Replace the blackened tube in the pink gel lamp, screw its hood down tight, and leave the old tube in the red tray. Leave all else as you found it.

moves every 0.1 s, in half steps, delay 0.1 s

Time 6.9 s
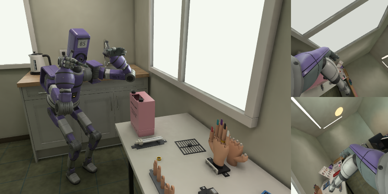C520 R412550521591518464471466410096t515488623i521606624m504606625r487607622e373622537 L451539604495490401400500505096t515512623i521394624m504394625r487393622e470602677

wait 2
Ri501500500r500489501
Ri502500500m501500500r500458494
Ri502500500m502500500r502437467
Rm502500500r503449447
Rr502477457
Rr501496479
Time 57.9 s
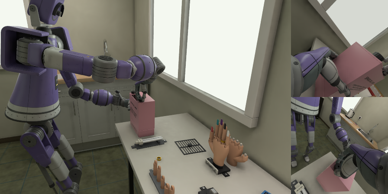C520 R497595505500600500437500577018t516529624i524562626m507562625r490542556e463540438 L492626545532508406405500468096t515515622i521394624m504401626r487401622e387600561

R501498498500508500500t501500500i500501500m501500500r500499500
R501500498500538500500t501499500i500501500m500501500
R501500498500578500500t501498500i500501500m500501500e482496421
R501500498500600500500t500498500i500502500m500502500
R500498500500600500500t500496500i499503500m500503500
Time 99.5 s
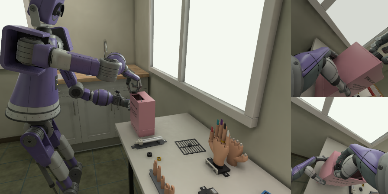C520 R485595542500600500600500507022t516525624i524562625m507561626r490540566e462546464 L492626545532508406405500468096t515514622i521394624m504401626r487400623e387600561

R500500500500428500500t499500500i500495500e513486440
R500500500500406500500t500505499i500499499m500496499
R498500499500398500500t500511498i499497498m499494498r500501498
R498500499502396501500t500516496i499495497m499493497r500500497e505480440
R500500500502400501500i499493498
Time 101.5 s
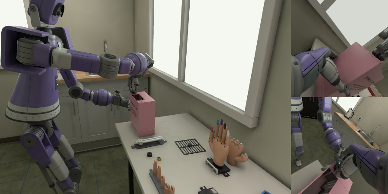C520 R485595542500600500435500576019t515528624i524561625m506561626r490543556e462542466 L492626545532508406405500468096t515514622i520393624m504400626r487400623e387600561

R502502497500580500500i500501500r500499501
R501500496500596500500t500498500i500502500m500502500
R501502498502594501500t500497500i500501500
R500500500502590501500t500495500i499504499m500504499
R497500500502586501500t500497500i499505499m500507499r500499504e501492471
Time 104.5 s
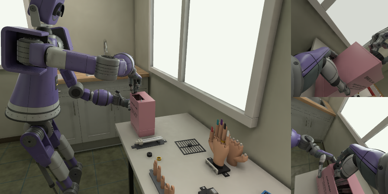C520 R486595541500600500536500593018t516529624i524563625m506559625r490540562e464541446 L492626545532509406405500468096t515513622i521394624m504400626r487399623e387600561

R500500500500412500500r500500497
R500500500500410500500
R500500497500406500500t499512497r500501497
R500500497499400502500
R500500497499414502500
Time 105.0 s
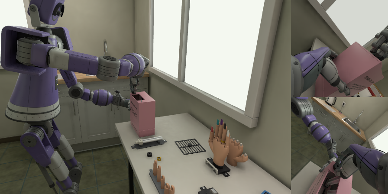C520 R486595542500600501458500591018t516529624i524564625m507559625r490541558e464543455 L492626545532508406405500468096t515513622i521394624m504400626r487399623e387600561

R500500497499448502500t498511497i499489497r500501499 Lt499477504r501503500
hold
R501500496498496499500
R501500496m499493497r500501499 Lr500505501
R501500496498500499500
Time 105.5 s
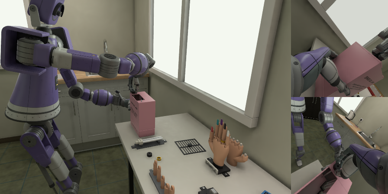C520 R485595542500600501431499573017t515529624i524563626m507560625r490542556e462542468 L492626545532508406405500468096t514513622i521394624m504400626r488399623e387600561

hold
hold
R502500497498504499500t501506498i499494498m500496498
R502500497498514499500t500501500i500499500m500499500
R502500497498548499500t500499500i500501500m500501500e510500441
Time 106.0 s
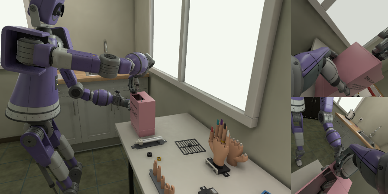C520 R485595542500600501433499574018t514529624i525564626m506560625r490543555e462542467 L492626545532508406405500468096t514513622i521394624m504400626r488400623e387600561

R501500496497582500500t500499500i500501500m500501500
R501500496500596500500t500498500i500502500m500502500
R500502497500594500500t500497500i500502499m500502499e508480425
R498500499502590501500t500496500i499504499m500507499r500499503
R497500500502586501500t501498500i499504499r500499505e500496466
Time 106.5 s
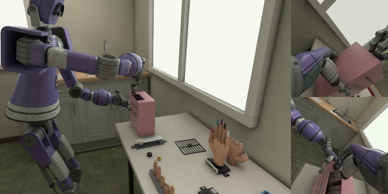C520 R486595541500600499498501600025t514526624i525567625m506563625r490543556e464541450 L492626545532508406405500468096t514513622i521394624m504400626r487400623e387600561

R497500500503586500500i499502500r500499505e494520484
R499500502500590500500r500499506
R499498502500594500500r500499505
R500498503500600500500i500499500r500499504
R500500503501604498500
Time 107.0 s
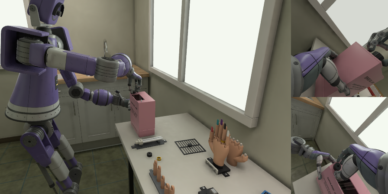C520 R485595541499600500570501572031t515525624i524570625m506570625r490541564e464542447 L492626545532508406405500468096t514513622i521394624m504400626r487400623e388599561

R499500502498606499500r500500501
R500500500498598499500r500500501e489514582
R500500500498564499500
hold
hold
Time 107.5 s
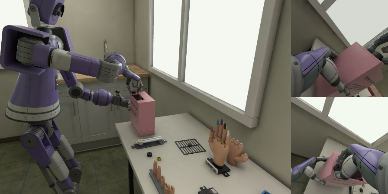C520 R486595542500600500600500505031t514524624i524569625m506570625r490540566e461547463 L492626545532508406405500468096t514513622i521394624m504400626r488400623e387600561

hold
R499500502500500500500
Rt501500500i500498500m501498500
R500500500500498500500i500496500m501496500
R500500500500496500500t500499500i500496500m500496500
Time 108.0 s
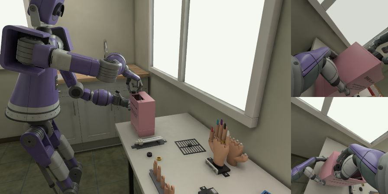C520 R486595542500600500600500505030t515524624i524568625m506569625r490540566e461547464 L492626545532508406405500468096t514513622i521394624m504400626r488400623e387600561

R500500500500496500500i500496500m500496500
R500500500500496500500i500496500m500496500
R500500500500492500500i500496500m500496500
R500500500500484500500i500495500m500495500
R500500500499454502500i500495500m500495500
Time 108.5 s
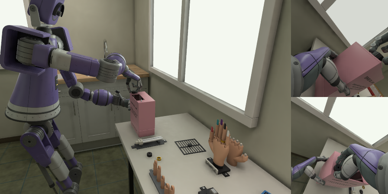C520 R486595542500600500599500511024t515523624i524562625m506562625r490540566e462547463 L492626545532508406405500468096t514513622i521394624m504400626r488400623e387600561

R500502500499420502500i500497500m500495500e512484435
R498502499500402500500t500503500i499499500m500500499
R498500499502398501500t501508499i499497499m500499499r500500499
R497500500502398501500t501513498i498494498m500497498r500500497
R497500500502400501500t501513497i499491497m499495498e506470470 Lt501477504r500504501
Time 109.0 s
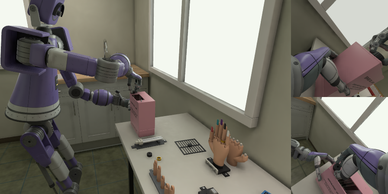C520 R486595542500600499566501575020t515526624i524562626m506559625r490540565e464544449 L492626545532508406405500468096t514513622i521394624m504400626r488400623e387600561

R498500499502404501500t501513497i498489497m499493498r500500497
R500500500502410501500i498488496r500500497
R500500500500412500500
R501500498499410502500r500500497
R500500497499404502500
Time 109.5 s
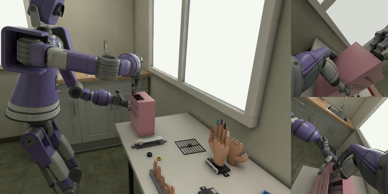C520 R486595542501600500491500600017t516528624i524562626m506557625r490541561e464541448 L491626545532508406405500468096t515513622i521394624m504400626r488400623e387600561

R500500497499400502500t500512497r500501497
R500500497500414500500
R501500496499450502500
R501500496499482502500t499511497i498487496r500501498
R502500494
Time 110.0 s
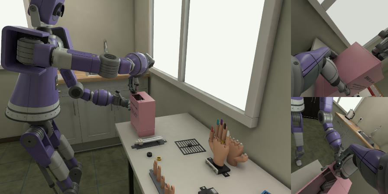C520 R485595542500600501432499573017t515528624i524562626m506557625r490542557e462543467 L492626545532508406405500468096t515513622i521394624m504400626r487400623e387600561

hold
Rt500507499i499492498m500497499
R502502497498504499500t500501500i500499500m500499500r500500501
R503500495498522499500t500499500i500501500m500501500e506498470
R502502494497560500500t500498500i500501500
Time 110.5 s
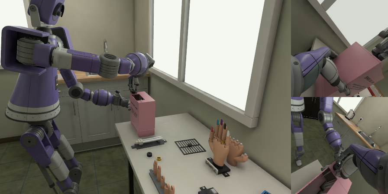C520 R485595542500600501434500575019t515528624i524564627m506558626r490542556e462543467 L492626545532508406405500468096t515513622i521394624m504400626r487400623e387600561

R502502494499588502500t500498499i499501499m500501499
R500502497499596502500t500497500i499501499m500501499e509490411 Lt499477504i500512503r500503500
R500500497500596500500t500495500i499507499m500508499r500499503
R498500499502590501500t500497501i500506499m500509500r500499505
R497500500502586501500t501500500i500504499r500499505e496508471
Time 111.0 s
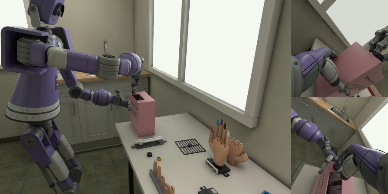C520 R486595541501600499503501600029t515523624i523569626m506565625r490542558e464540449 L492626545532508406405500468096t514513622i521395624m504400626r487399623e387600561

R499500502500586500500i500499499m501502500r500499505 Li500510503r500505501
R499500502500594500500t500501500i500498500r500499504
R499500502501600498500
R499500502501604498500r500500502
R502500501500606500500
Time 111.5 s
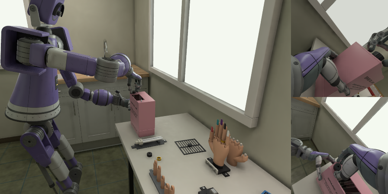C520 R485595541500600500575500566031t515524624i523570625m507569625r490540565e464543448 L492626545532508406405500468096t514513622i521394624m504400626r487400623e387600561

R502500501500604500500
R500500500498586499500
R497500500498548499500
hold
hold
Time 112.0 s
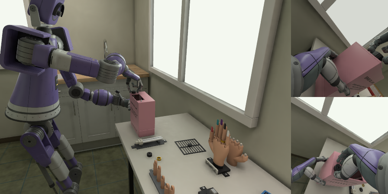C520 R485595542500600501600500505031t515524624i523570625m507569625r490540566e461548464 L492626545532508406405500468096t514513622i521394624m504400626r487400623e387600561

hold
hold
R500502500499498502500t500505500i500495500m500495500
R500502500499496502500
R501500498500496500500t500505500i500495500m500495500
R501500498500494500500t500499500i500495500m500495500
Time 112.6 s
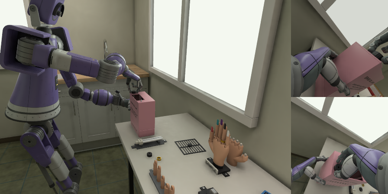C520 R485595542500600500600500506026t515526625i524566625m507566625r490540566e461548464 L492626545532508406405500468096t514513622i521394624m504400626r487400623e387600561

R501500498500492500500i500495500m500495500
R500500500500486500500i500495500m500495500e505490486
R500500500500454500500i500499500m500495500
R499500502500420500500t500505499i500498499m500499499
R498500499500400500500t501511498i499496498m500498498r500500498
